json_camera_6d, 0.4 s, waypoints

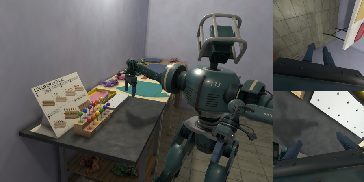R -48 7 1549, -7 94 33, -45 -32 83, 110. L 290 251 794, -44 89 -14, -50 -37 -78, 28. Base. Camera 659, 7 -94 -33
{"right": {"position": [-0.048, 0.007, 1.549], "rotation": [-0.889, 0.095, -0.448, -0.454, -0.321, 0.831], "gripper": 0.110}, "left": {"position": [0.290, 0.251, 0.794], "rotation": [0.745, 0.270, -0.610, -0.504, -0.372, -0.780], "gripper": 0.028}, "base": [0.000, 0.000, 0.000]}

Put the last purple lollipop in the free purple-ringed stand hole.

{"right": {"position": [-0.046, 0.007, 1.551], "rotation": [-0.889, 0.098, -0.446, -0.453, -0.321, 0.832], "gripper": 0.110}, "left": {"position": [0.290, 0.251, 0.794], "rotation": [0.746, 0.268, -0.610, -0.504, -0.371, -0.780], "gripper": 0.028}, "base": [0.000, 0.000, 0.000]}
